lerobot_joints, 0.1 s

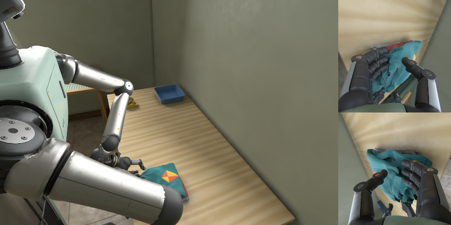R joints 57 18 -128 115 -46 -92 -7, 345 -75 84, 70 2 -72, -72 3 -70, 31, tips 0 -25 145, 23 24 146, 0 24 146, -23 24 146. L joints 59 18 -131 115 -42 -92 -8, 350 80 87, 70 -3 -71, 71 3 70, 32, tips 0 26 145, 23 -23 146, 0 -24 146, -23 -23 146. Torso joints 917. Base. Camera 268 -572 897, 28 77 -57, 94 -34 0
{"right_j1.pos": 57.0, "right_j2.pos": 18.0, "right_j3.pos": -128.1, "right_j4.pos": 114.6, "right_j5.pos": -45.9, "right_j6.pos": -92.3, "right_j7.pos": -6.7, "right_grip.pos": 25, "right_thumb_x.pos": 0.0, "right_thumb_y.pos": -25.2, "right_thumb_z.pos": 144.9, "right_index_x.pos": 23.0, "right_index_y.pos": 23.6, "right_index_z.pos": 146.3, "right_middle_x.pos": 0.0, "right_middle_y.pos": 23.9, "right_middle_z.pos": 146.4, "right_ring_x.pos": -23.0, "right_ring_y.pos": 23.8, "right_ring_z.pos": 146.4, "left_j1.pos": 59.2, "left_j2.pos": 17.9, "left_j3.pos": -130.7, "left_j4.pos": 115.3, "left_j5.pos": -42.1, "left_j6.pos": -92.0, "left_j7.pos": -8.1, "left_grip.pos": 25, "left_thumb_x.pos": 0.0, "left_thumb_y.pos": 25.7, "left_thumb_z.pos": 145.0, "left_index_x.pos": 23.0, "left_index_y.pos": -23.5, "left_index_z.pos": 146.2, "left_middle_x.pos": 0.0, "left_middle_y.pos": -24.0, "left_middle_z.pos": 146.2, "left_ring_x.pos": -23.0, "left_ring_y.pos": -23.4, "left_ring_z.pos": 146.1, "t1.pos": 916.6, "forward.pos": 0.0, "left.pos": 0.0, "turn_left.pos": 0.0}

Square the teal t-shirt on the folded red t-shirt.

{"right_j1.pos": 57.0, "right_j2.pos": 16.3, "right_j3.pos": -129.9, "right_j4.pos": 112.8, "right_j5.pos": -45.5, "right_j6.pos": -92.3, "right_j7.pos": -5.3, "right_grip.pos": 25, "right_thumb_x.pos": 0.0, "right_thumb_y.pos": -25.0, "right_thumb_z.pos": 144.9, "right_index_x.pos": 23.0, "right_index_y.pos": 24.2, "right_index_z.pos": 146.5, "right_middle_x.pos": 0.0, "right_middle_y.pos": 24.5, "right_middle_z.pos": 146.5, "right_ring_x.pos": -23.0, "right_ring_y.pos": 24.3, "right_ring_z.pos": 146.5, "left_j1.pos": 58.6, "left_j2.pos": 16.7, "left_j3.pos": -131.1, "left_j4.pos": 113.4, "left_j5.pos": -41.8, "left_j6.pos": -91.8, "left_j7.pos": -7.5, "left_grip.pos": 25, "left_thumb_x.pos": 0.0, "left_thumb_y.pos": 26.0, "left_thumb_z.pos": 144.3, "left_index_x.pos": 23.0, "left_index_y.pos": -23.4, "left_index_z.pos": 146.5, "left_middle_x.pos": 0.0, "left_middle_y.pos": -24.2, "left_middle_z.pos": 146.1, "left_ring_x.pos": -23.0, "left_ring_y.pos": -23.7, "left_ring_z.pos": 146.0, "t1.pos": 916.6, "forward.pos": 0.0, "left.pos": -0.1, "turn_left.pos": 0.0}
